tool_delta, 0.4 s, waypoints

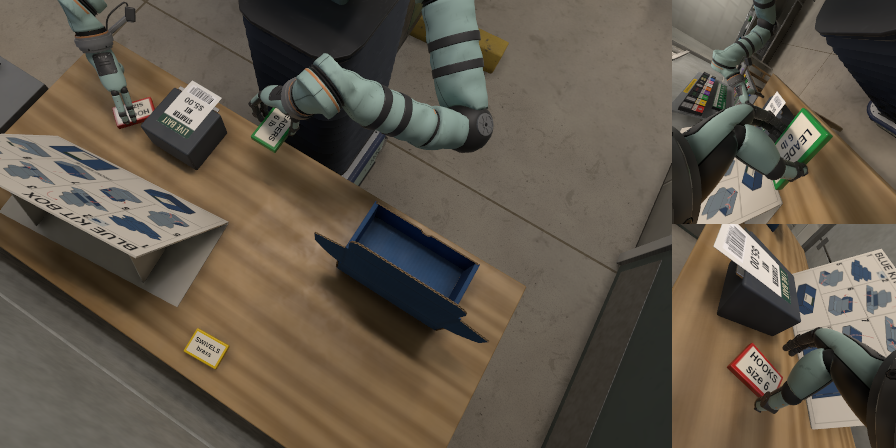R -409 821 525, -12 99 -5, 36 0 -93, 76, tips 13 -3 104, 18 85 105, 4 86 105. L -80 734 429, -7 99 -12, 84 0 -54, 50, tips 13 -9 104, 18 -71 105, 4 -71 105. Base. Camera 1732, 4 95 30, 100 -4 0

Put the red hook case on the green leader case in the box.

R505501535500499500483t500510500i500493500m500493500 L500500500500500500485t501480497i500514499m500507499
